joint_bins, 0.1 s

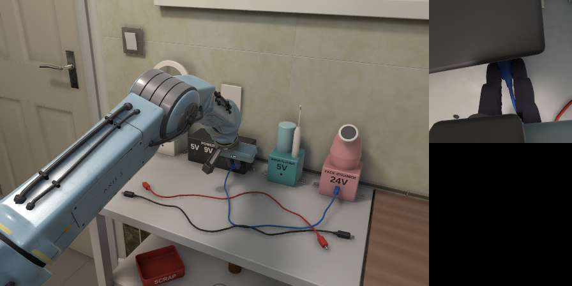R joints 9 62 19 59 -36 40 3, 819 -12 42, 45 1 -89, 0 -100 -1, 11. Torso joints 469. Base. Camera -16 -367 522, 81 41 -42, 45 -89 2

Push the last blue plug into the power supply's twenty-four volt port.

128 128 128 129 128 127 129 0 128 128 128 128
